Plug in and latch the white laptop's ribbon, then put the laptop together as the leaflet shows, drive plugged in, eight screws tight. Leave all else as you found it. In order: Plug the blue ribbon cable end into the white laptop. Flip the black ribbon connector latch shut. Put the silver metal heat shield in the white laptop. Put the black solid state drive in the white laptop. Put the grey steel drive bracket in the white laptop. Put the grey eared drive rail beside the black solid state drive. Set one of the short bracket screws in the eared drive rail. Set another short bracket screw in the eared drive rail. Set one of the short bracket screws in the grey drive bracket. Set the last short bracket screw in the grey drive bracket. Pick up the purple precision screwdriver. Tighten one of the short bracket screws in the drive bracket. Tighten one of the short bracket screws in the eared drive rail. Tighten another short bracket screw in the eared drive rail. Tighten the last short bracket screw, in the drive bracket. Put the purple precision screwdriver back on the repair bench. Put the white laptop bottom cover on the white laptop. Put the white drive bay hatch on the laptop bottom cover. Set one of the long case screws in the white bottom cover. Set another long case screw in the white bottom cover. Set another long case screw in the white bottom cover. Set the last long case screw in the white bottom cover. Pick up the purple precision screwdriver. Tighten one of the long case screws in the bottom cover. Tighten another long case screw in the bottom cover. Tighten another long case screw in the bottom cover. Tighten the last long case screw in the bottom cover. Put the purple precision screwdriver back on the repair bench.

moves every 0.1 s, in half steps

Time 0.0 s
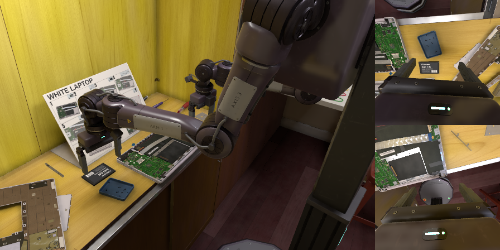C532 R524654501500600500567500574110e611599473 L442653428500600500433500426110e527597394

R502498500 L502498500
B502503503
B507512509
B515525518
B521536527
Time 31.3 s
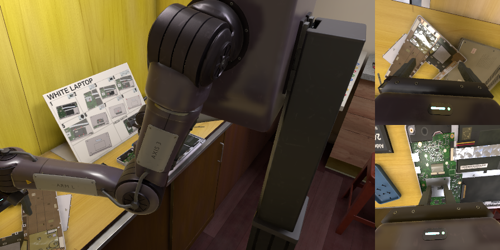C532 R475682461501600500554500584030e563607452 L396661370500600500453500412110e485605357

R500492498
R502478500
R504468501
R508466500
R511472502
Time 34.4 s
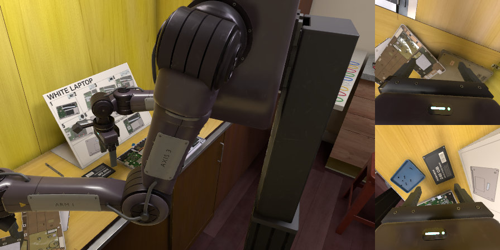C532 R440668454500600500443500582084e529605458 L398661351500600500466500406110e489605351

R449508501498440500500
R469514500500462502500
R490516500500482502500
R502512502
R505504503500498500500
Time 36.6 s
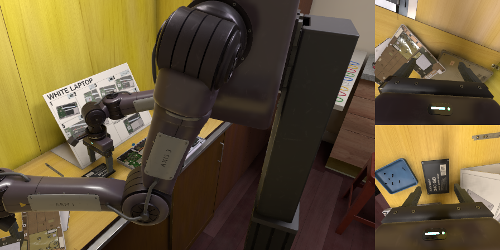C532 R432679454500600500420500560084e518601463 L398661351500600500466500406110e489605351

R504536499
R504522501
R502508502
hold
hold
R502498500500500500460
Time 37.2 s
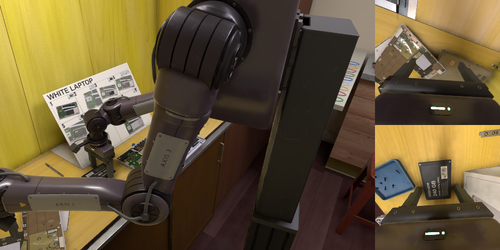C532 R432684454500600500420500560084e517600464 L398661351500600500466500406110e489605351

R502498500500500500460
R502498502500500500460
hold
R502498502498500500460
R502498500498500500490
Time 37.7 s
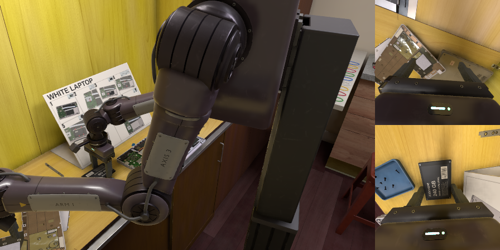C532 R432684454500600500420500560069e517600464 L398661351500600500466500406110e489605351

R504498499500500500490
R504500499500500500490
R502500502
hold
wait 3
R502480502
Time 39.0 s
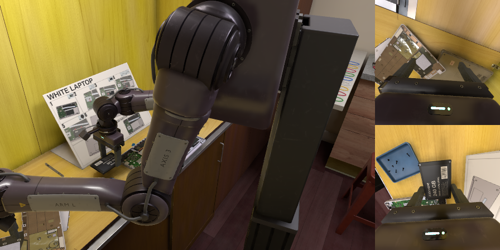C532 R443674459500600500419500559069e531605463 L398661351500600500466500406110e489605351

R599500552
R599502552500498500500
R597500553
R597500551500496498500
R599500551
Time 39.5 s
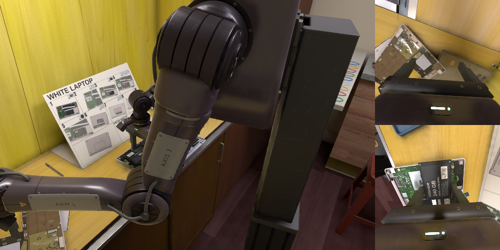C532 R470674473499600499418500557069e554607460 L398661351500600500466500406110e489605351

R599500551502498500500
R597502551502498500500
R592504548500498500500
R578508541
R562512532500498500500
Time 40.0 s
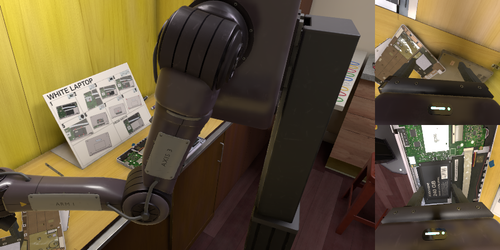C532 R494675486499600500417500556069e572604455 L399661351500600500466500406110e489605351

R537518521
R516520509
R506514501
R502504500
hold
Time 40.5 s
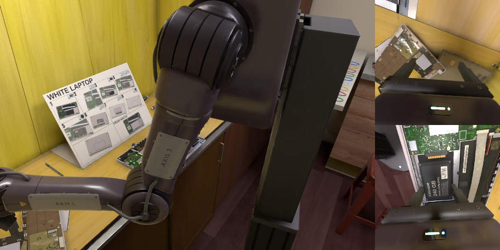C532 R499679489500600500416500555069e576602458 L398661351500600500466500406110e489605351

hold
hold
hold
hold
R500498498
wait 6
R500508500 L511500514500502500460
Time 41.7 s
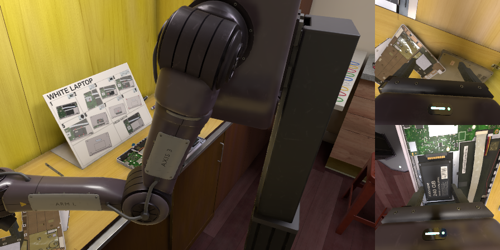C532 R499679489500600500416500555069e576602458 L398661351500600500466500406110e489605351

R498518500 L523502530500508500460
R500518500 L538506551500528500460
R502512500500500500500 L549508567502550502500
L558510580504568501500
R502500500 L562512587504584501460
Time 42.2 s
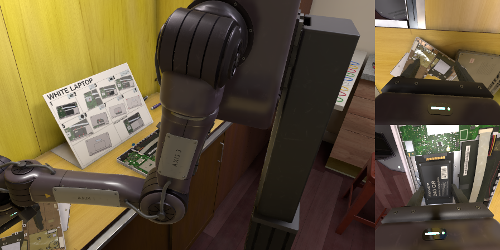C532 R499682489500600500416500555069e576602462 L407662364500600501441501419087e499607353

R502500500 L562512587502594502460
L559512584502600502464
L556512582504602501500
L556510578505602503500
L552508573505602505500
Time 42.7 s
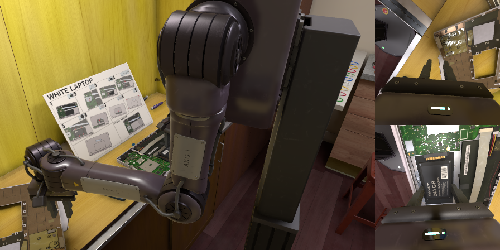C532 R499682489500600500416500555069e576602462 L425666389500600504400500508030e507607355

L550510569505600503500
L548510570503600503500
L548508570505600505500
L549510567506600507500
L549510567506600507500
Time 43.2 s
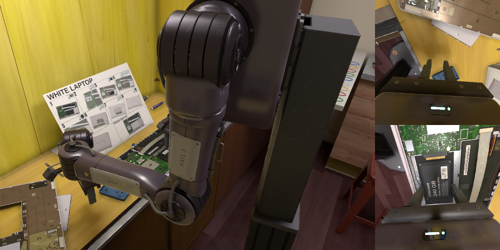C532 R499682489500600500416500555069e576602462 L438669409500600507450494586030e506607353

L547508568504602507500
L548508570504600507500
L550510571504600509500e451492500
L552510573506600509500
L555510576506600509500
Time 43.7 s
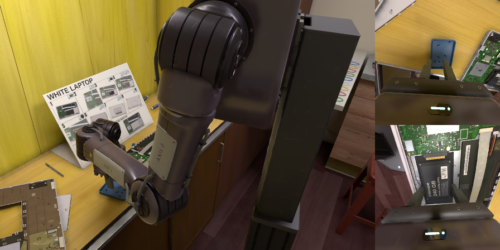C532 R499682489500600500416500555069e576602462 L452672428500599510544491589030e493606352

L556510578504600509500
L556510582504598511500e446480542
L559510586504594511500e454478555
L559510584504584509500e464476563
L553512577504570507500
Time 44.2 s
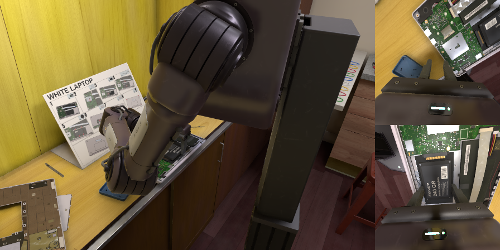C532 R499682489500600500416500555069e576602462 L467675451501599512598497521030e479600364

L544516560503550505500
L529520541503530503500
L516522519502514502500
L508520507
L502514500
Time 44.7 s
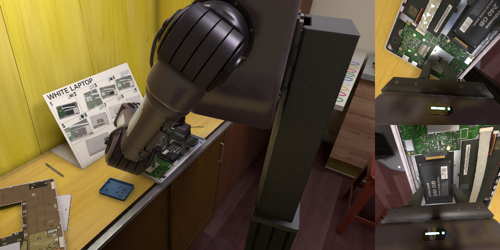C532 R499682489500600500416500555069e576602462 L475681461501599513600500494030e477596374

L500508498
L500508498
L500510498
L500512498
hold
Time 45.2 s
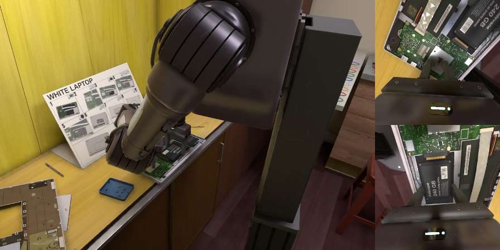C532 R499682489500600500416500555069e576602462 L475682461501599513600500494030e477596375

hold
R497500495
R494500491
R494500489
R494500489
R493500487
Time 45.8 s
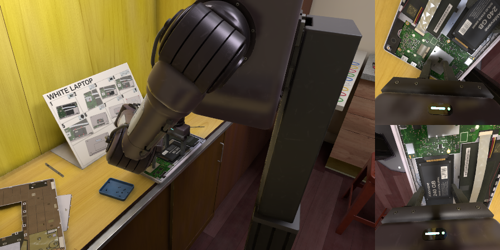C532 R498682488500600500417500555069e576602462 L475682461501599513600500494030e477596375

R490500484 L500510498502500500500
R488500480
R488500480
R493500487
R496500493
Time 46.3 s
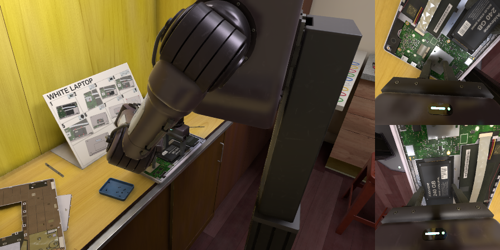C532 R498682487501600501417500555069e576602463 L475682461501599513600500494030e477596375

R500500498
R502500502
R502500502
R502500502
hold
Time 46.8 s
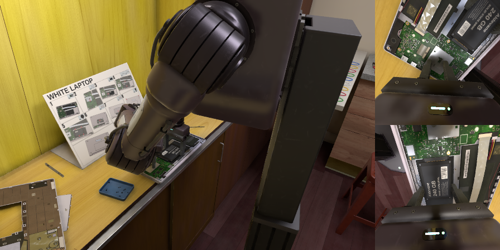C532 R498682487500600500416500555069e576602462 L475682461501599514600500494030e477596375

hold
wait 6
R502500502500500500510 L500502498
R502500502500500500507 L500494498
R503494503 L500488498
R503486503 L502484498
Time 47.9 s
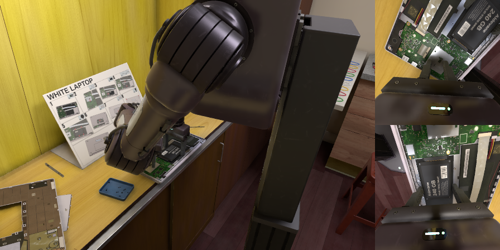C532 R498682488500600500416500555079e576602462 L474681461501599514600500494030e477596374

R502484498 L501488496
R503488495 L501494496
R501492496
hold
hold
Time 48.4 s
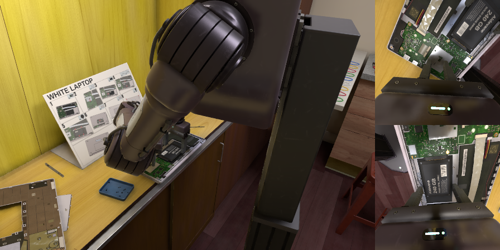C532 R498679488500600500416500555076e575602459 L474679461501599514600500494030e477596374

R502500500
hold
hold
R501500496 L503498495
hold
hold
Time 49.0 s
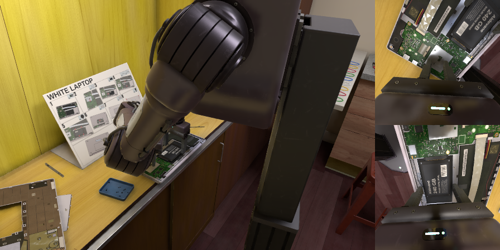C532 R498679488500600500416500555076e575602459 L475679461501599514600500494030e477596373

R502498498
hold
hold
L502498498
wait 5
R502484498 L502484498
R502472498 L502472498
R503472497 L503472497
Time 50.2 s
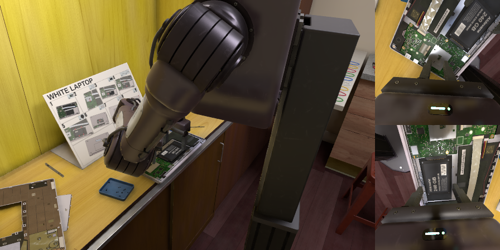C532 R498676488499600500416500555076e575603456 L475676461501599514600500494030e477596373

R508478498 L505478495
L505488497e508504498
R503496497 L504496499500500502500
L502498500
hold
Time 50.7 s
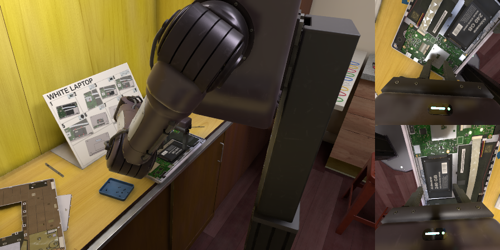C532 R499674488500600500416500555076e574603453 L476673461500599514600500494030e478597372

hold
hold
B500498496
B500493485
B499487470
B498480456
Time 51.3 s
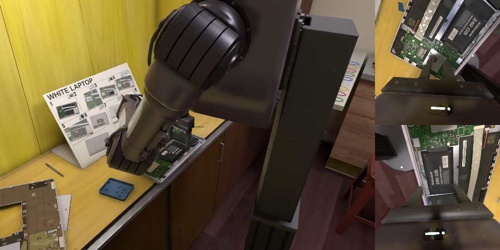C532 R502674490500600500418500557076e577603454 L478673464501599514600500491030e478597378

B497474444
B497470435
B497468430
B497468430
B497470433
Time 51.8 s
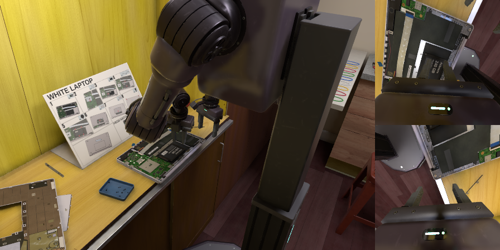C532 R536674514500600500436500576076e598603458 L506674494504599513594500466030e483597409

B497473440
B497477450
B498483463
B499490478
hold
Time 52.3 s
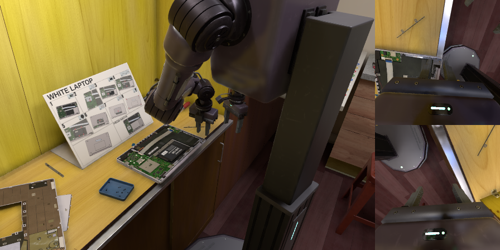C532 R562674523499600500449500586076e613603458 L528673509506599512587501450030e491597429

hold
hold
hold
hold
hold
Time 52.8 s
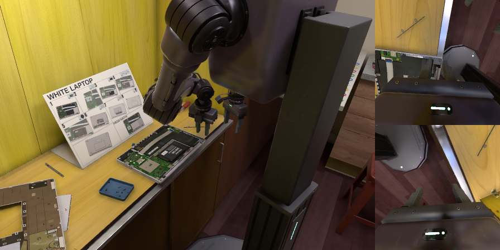C532 R561674523500600500449500586076e612603458 L528673509507599512587500450030e491597429

hold
hold
hold
hold
L483498489500498500488
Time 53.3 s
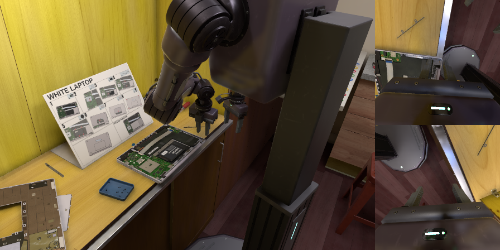C532 R561674523500600500449500586076e612603458 L528673509507599512587500450030e491597429

L463498479500496500500
L438498466498490498500
L419496456498482498500
L406496451498478498500e466508444
L401498448496474499500
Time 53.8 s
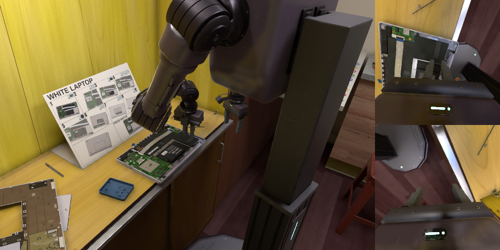C532 R561674523499600500449500586076e612603458 L513673501506599512591499459018e482599418

L401498448496470499500
L401496449496468499500
L401496449495466497500e476496456
L401496448496464499500e479496459
L401498448494464499500e478494462
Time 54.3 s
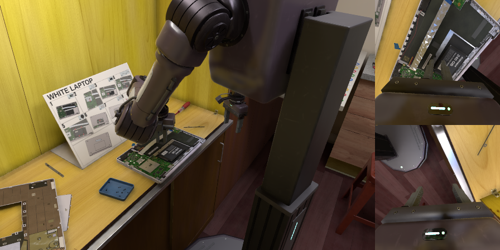C532 R561674523499600500449500586076e612603458 L485672488505599509599496489018e475598404

L401498448494462499500e479490468
L401496449496460499500e477488470
L401496449496460499500e476488472
L401496448496460499500e477486478
L401496449494460501500e478484482
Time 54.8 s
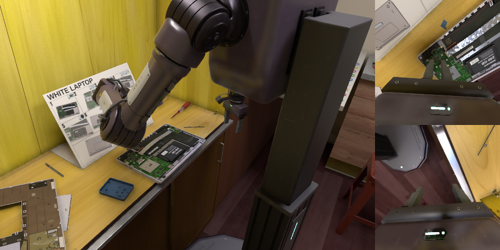C532 R561674523500600500449500586076e612603458 L454671473503600506595495529018e469595396

L401496449494460501500e477484487
L401496449496462501500e475482489
L401496449496464501500e476480491
L401496449496464501500e475480497
L401496448497466503500
